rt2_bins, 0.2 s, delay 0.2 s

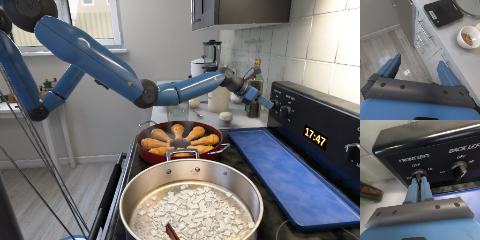R 755 -572 126, 60 -59 -53, -70 -71 0, 11. L 537 213 143, 66 10 -75, 16 -99 0, 94. Base. Camera -132 -892 388, 69 63 -34, 67 -75 -3

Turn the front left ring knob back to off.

0 128 128 128 128 128 128 177 128 128 128 128 128 128 0 128 128 128
